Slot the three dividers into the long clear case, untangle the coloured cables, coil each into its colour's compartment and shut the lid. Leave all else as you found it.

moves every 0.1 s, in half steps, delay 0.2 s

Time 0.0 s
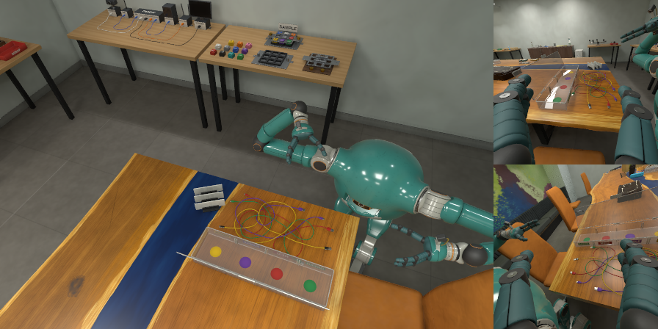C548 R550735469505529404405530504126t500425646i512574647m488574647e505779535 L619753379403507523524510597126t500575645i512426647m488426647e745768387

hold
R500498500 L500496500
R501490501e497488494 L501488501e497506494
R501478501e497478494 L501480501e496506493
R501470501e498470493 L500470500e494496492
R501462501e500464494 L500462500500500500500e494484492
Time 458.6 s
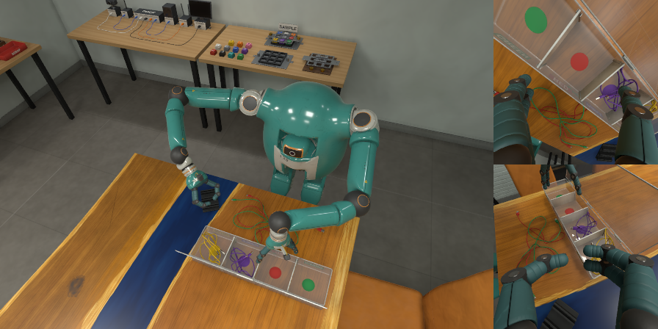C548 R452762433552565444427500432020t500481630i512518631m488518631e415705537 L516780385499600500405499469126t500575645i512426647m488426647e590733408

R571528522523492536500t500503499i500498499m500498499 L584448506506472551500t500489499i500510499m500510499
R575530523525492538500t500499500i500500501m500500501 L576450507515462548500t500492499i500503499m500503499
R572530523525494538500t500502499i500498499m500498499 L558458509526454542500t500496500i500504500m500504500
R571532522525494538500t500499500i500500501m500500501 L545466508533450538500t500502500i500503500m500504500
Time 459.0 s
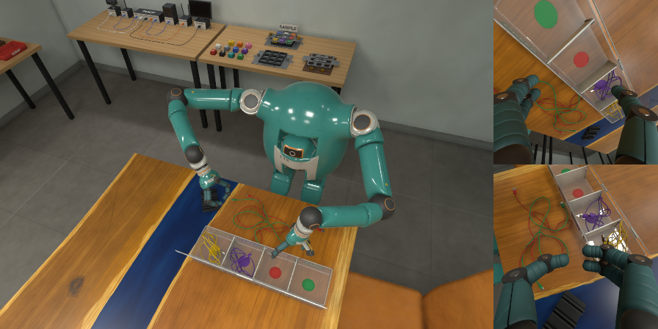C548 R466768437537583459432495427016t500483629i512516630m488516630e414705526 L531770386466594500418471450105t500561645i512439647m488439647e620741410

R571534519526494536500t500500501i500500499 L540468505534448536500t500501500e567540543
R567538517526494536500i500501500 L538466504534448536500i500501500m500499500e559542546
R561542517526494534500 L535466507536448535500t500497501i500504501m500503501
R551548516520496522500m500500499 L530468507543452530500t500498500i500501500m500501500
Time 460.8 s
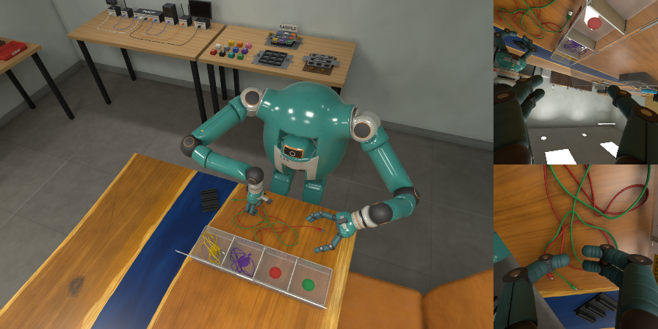C548 R496797447500600500442500419016t500483630i512516630m488516630e431729482 L549750389415553500509514401097t500558646i512443647m488443647e646758431

R503552503499488501500
R503546503
R501536501
R499520501
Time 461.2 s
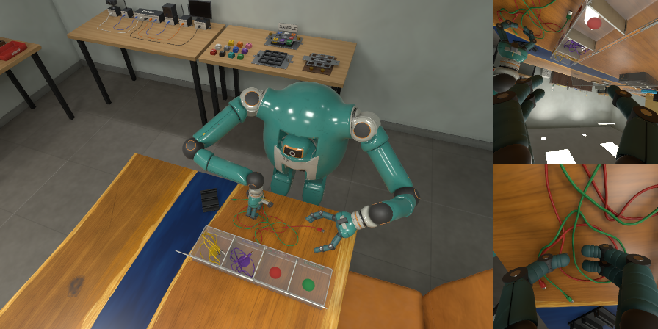C548 R496808448499600500450500413016t500483630i512515631m488516630e433735483 L549750389415553500509514401097t500558646i512443647m488443647e646758431

hold
hold
hold
R500500500
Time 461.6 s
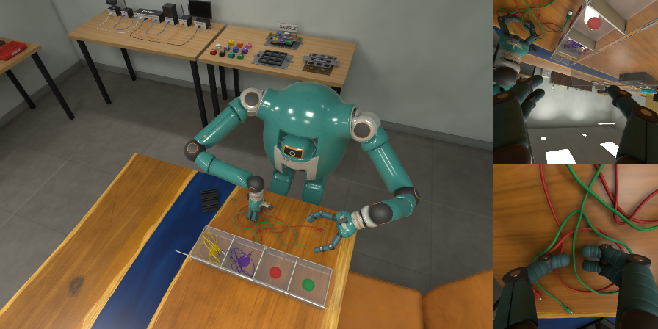C548 R496812448499600500450500413016t500483630i512515631m488516630e433736483 L549750389415553500509514401097t500558646i512443647m488443647e646758431

R500504500
R500508500
R501508499
R501508499
R500508500
R500500500
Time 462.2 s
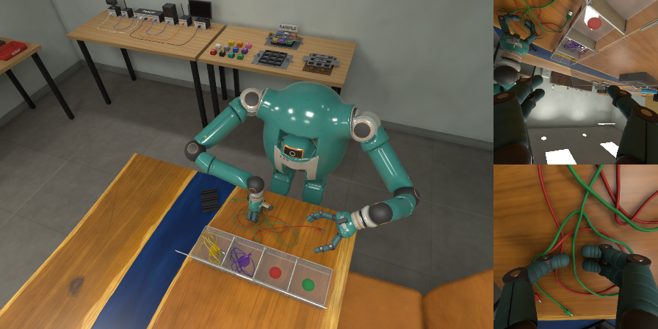C548 R496813448499600500450500414016t500483630i512515631m488516630e434737483 L549750389415553500509514401097t500558646i512443647m488443647e646758431

hold
hold
hold
hold
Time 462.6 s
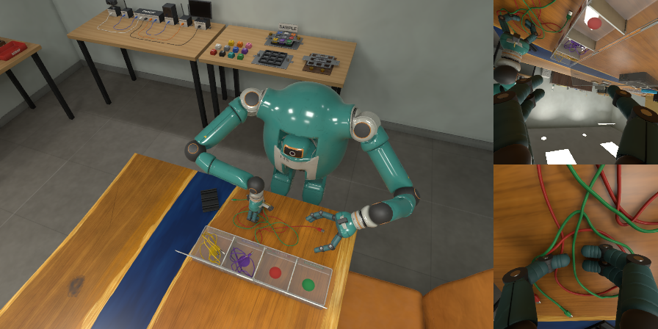C548 R496813448499600500450500413016t500483629i512515631m488516630e434737483 L549750389415553500509514401097t500558646i512443647m488443647e646758431

hold
Rt500501500i500499500
Rt500505500i500495500m500495500
R499500501
Ri500495500
Rt500504500i500495500m500495500
Ri500495500m500495500
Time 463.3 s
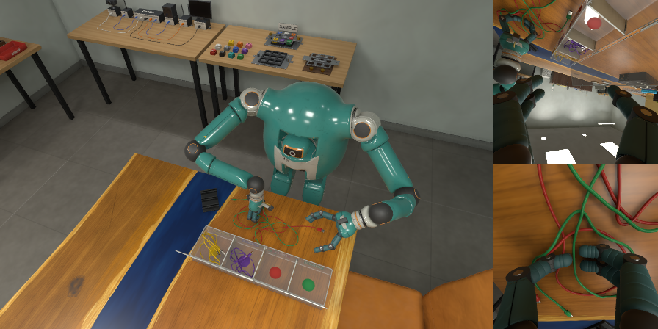C548 R496813448499600500450500413007t500487629i512511631m488512630e434737483 L549750389415553500509514401097t500558646i512443647m488443647e646758431

Rt500503500i500495500
Rt500504500i500495500m500495500
R500502500t500504500i500495500m500495500
R500504500t500505500i500495500m500495500
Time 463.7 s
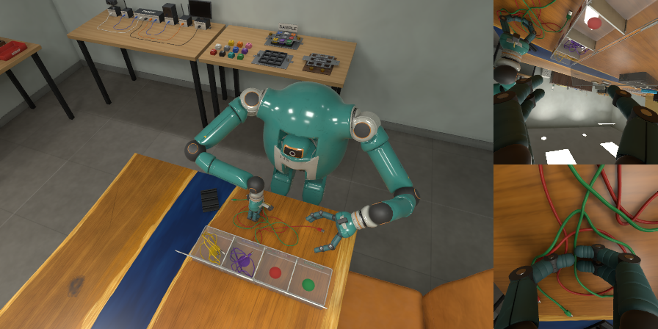C548 R496813448499600500450500413000t500490630i512505631m488507631e434737483 L549750389415553500509514401097t500558646i512443647m488443647e646758431

Rt500500499m500494499
Rt500503498i500498499m500498499
Rt500506496i500496497m500496497
R500502500t500509495i500494496m500494496
Rt500510495
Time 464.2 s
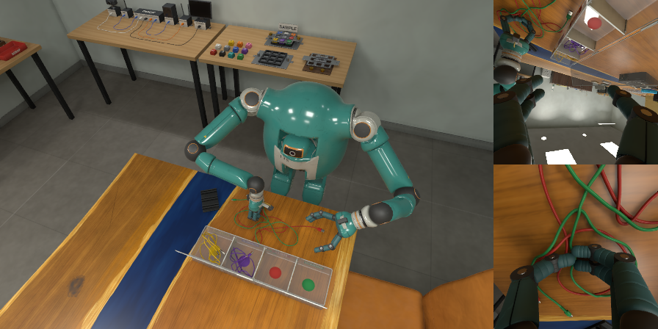C548 R496813448500600500450500414000t500491630i512502631m488504631e434737483 L549750389415553500509514401097t500558646i512443647m488443647e646758431

Ri500494496m500494496
hold
R499504499t500508494i500493496
hold
R500502500
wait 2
R500478500
R499454499
R500440497
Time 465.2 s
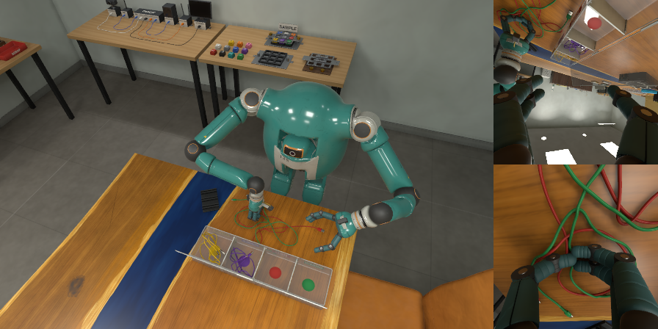C548 R496813448499600500450500414000t500492630i512502631m488503630e433736483 L549750389415553500509514401097t500558646i512443647m488443647e646758431

R501436493500500497500
R501426484496506493500
R501418479491512489500
R504414473487514485500
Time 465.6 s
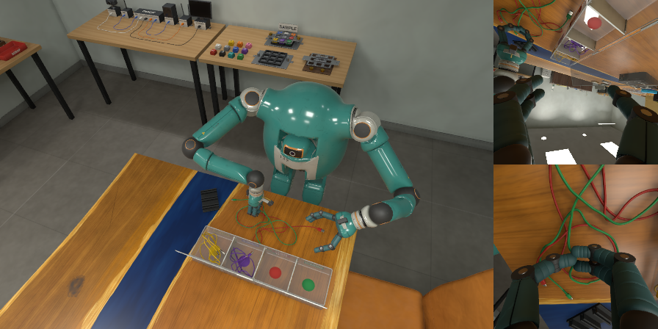C548 R497799447501600499449500414000t500492630i512502631m488503630e431729483 L549750389415553500509514401097t500558646i512443647m488443647e646758431

R505412469488516483500
R505412466488516483500
R505412466487514482500
R504410465487516482500
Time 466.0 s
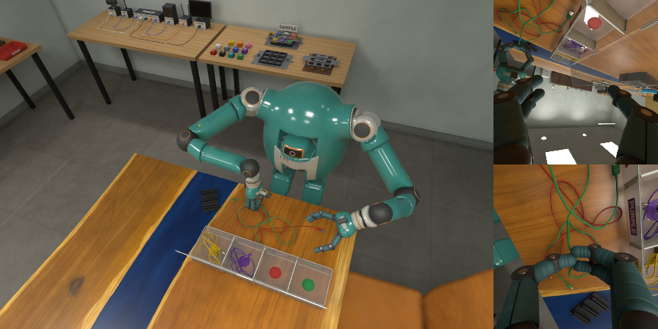C548 R498780440512599489439499421000t500492630i512502631m488503630e427720486 L549750389415553500509514401097t500558646i512443647m488443647e646758431

R505412466487516485500
R505412466487516485500
R505412466486516483500
R502412466480516480500e489466517
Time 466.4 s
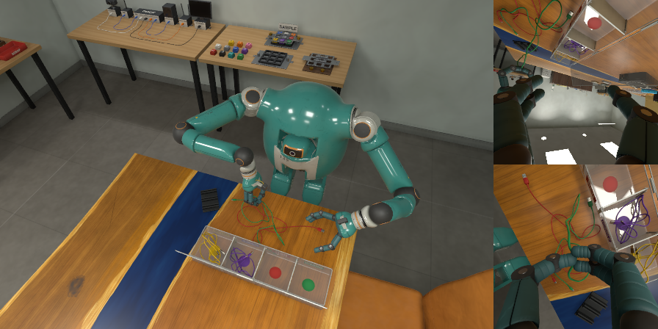C548 R499760432522595477430499428000t500492630i512502631m488503630e425712487 L549750389415553500509514401097t500558646i512443647m488443647e646758431

R504414467474516481500e489470523
R505412469471516481500e490476521
R505412469471516481500
R504416467474518481500
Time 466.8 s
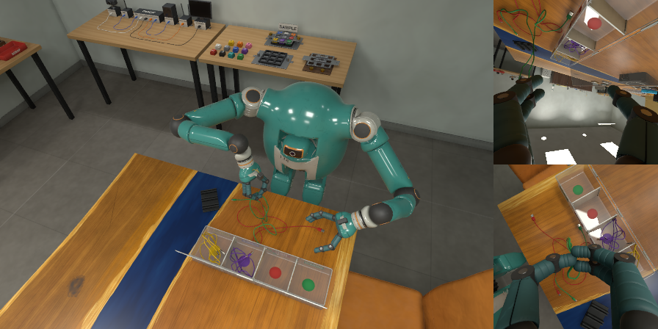C548 R500740424531586459422498438000t500492630i512502631m488503630e423705492 L549750389415553500509514401097t500558646i512443647m488443647e646757431

R504410467471518481500
R505412469471516481500
R505420472474516481500
R504438476480512486500
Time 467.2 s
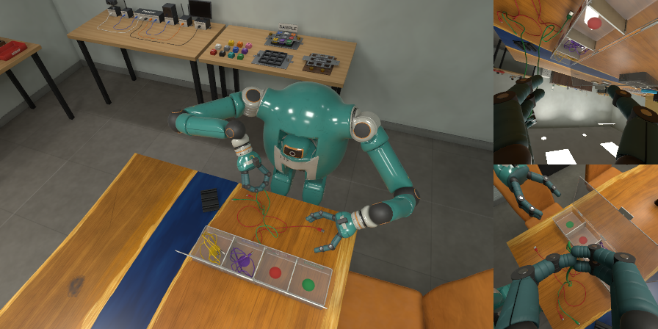C548 R501720417535570438414498449000t500492630i512502631m488503630e422702493 L549750389415553500509514401097t500558646i512443647m488443647e646758431

R503460483486508492500
R501482493
R500496500499500499500
hold
